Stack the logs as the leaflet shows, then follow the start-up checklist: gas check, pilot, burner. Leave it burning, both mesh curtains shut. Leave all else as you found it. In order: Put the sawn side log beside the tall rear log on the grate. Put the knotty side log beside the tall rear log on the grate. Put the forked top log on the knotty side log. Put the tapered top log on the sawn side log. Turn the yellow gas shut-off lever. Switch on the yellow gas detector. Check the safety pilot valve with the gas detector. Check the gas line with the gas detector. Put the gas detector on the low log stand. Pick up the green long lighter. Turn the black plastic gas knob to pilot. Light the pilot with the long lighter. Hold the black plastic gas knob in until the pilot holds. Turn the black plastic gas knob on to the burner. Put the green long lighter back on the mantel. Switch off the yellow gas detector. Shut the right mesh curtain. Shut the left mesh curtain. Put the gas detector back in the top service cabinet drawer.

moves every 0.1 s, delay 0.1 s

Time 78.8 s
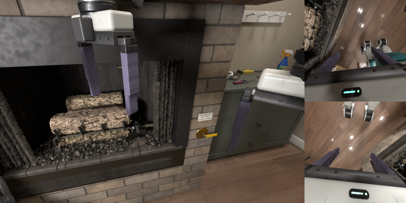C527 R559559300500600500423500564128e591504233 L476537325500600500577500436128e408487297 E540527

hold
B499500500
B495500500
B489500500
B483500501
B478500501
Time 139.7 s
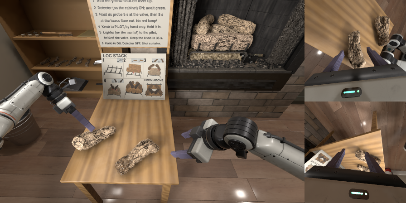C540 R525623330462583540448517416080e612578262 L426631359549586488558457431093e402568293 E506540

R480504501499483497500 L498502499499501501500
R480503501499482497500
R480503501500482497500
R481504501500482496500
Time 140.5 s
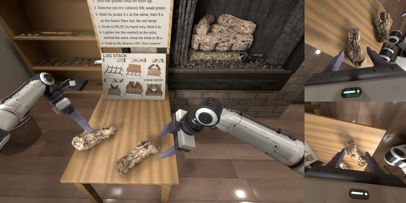C540 R508626332457589516500518402080e597575277 L424632358548586484556456430093e404566295 E506540

R482503502499483496500
R481504501499483496500
R482504501500483497500
R483504502500482497500
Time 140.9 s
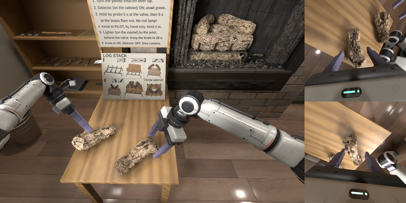C540 R499628332459591503528516405080e587572284 L424632358548586484556456430093e404566295 E506540

R483504502500482496500
R483503502500483496500
R484503502500484497500
R487503502500487498500
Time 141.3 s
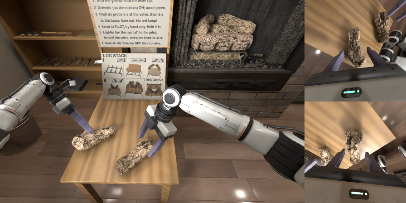C540 R492629333465593492553513416080e573569290 L424632358548586484556456430093e404566295 E506540

R491502501500491498500
R495501501
hold
R500500500500500500500
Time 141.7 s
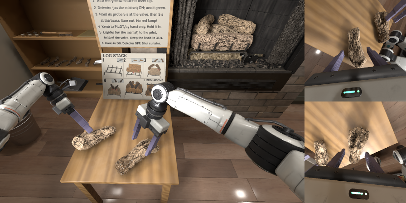C540 R487630333469594487565511425080e564567292 L424632358548586484556456430093e404566295 E506540

hold
hold
R496510499 L504510498
R492521497500500499500 L509520495
R489526495 L512525494501500501500
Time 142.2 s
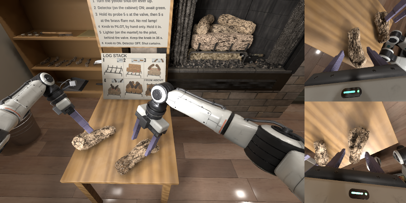C540 R487632333469594487565511425080e563567292 L425633358548586484556456430093e404567294 E506540

R490524496500500499500 L512523494
R493520497 L509520496
R494516498 L507515498
R497509499 L504508498
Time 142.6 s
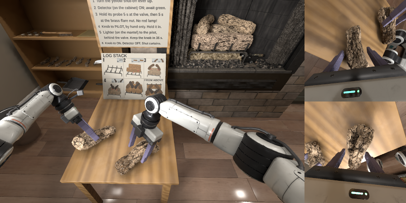C540 R483642331470594486565509425080e558571290 L430643355547587485557457430093e404574291 E506540

hold
R500500500
L501502499
hold
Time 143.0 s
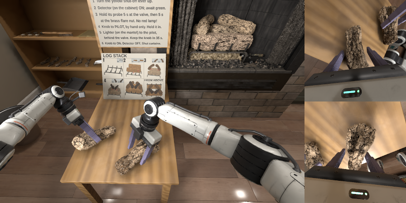C540 R482644331470594486565510425080e557572290 L431645355547587485557458430092e404575291 E506540

hold
R500500500500500500460 L501502499499500500460
R500500500500500500460 L501502499499500500460
R500500500500500500460 L501502499499500499460
hold
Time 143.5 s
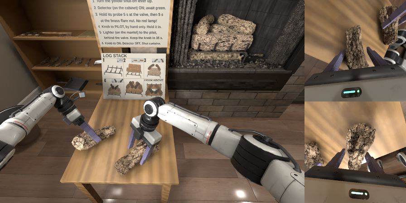C540 R482644331470594486565510425080e557572290 L431645355546587485557458430092e405575291 E506540

R500500500500500500460
R500500501500500500490 L500500499500500500460
R500500501500500500490 L500500499500500500490
R500500500500500500490 L500500499500500500490
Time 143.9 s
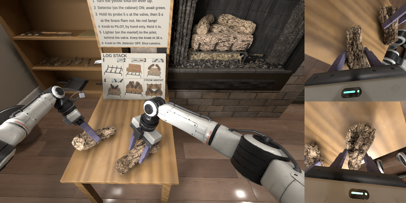C540 R482644331470594486565510425065e557572290 L431645355547587485557457430073e405575291 E506540

L500500499500500500490
hold
R500495500 L499498500501500501500
R500485500 L499493500503501503500
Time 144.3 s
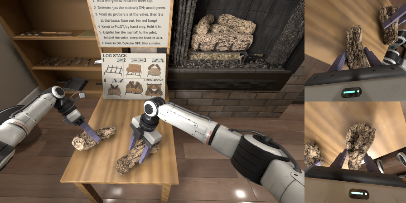C540 R482644331470595486565509425065e557572289 L431645355546587486557458430073e404575290 E506540

R502470500500502500500e511486506 L499490500507501505500
R507459498499505500500 L500488501511501507500
R515458494499509500500 L499490501513501509500
R522466491498514500500 L499488501514501510500
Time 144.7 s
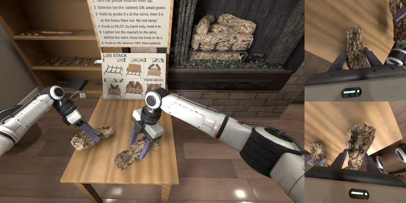C540 R484632330470594487561509421065e562568291 L430643355537593496560473425073e398578284 E506540

R527473489497517500500 L500489501514502510500
R528476488497518501500 L500492501514502510500
R527476488497518500500 L500496501514502510500
R527476489497518500500 L500496501514502510500
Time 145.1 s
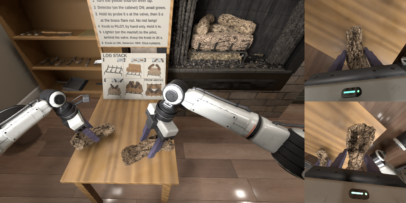C540 R496621325467594493538506408065e578567289 L430641355522596517561500421073e389579274 E506540

R527476489497518500500 L500496501514501510500e489497488
R528477489497518500500 L500495501514501511500
R528476489497518500500 L499496500514502511500
R528476489497518500500 L500499500514502510500
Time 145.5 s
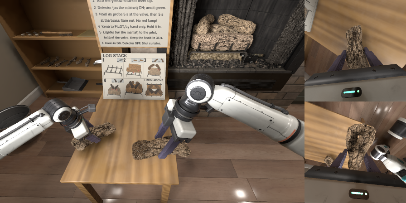C540 R509610320466594499508502400065e595565283 L430640356504592540556531423073e384579267 E506540

R528476488497517500500e526489488 L500500500513501510500
R528476488497517500500e525488487 L500500500512501509500
R528476489497518500500e523487487 L500502500510501507500
R528476489497518500500 L499505500506501505500
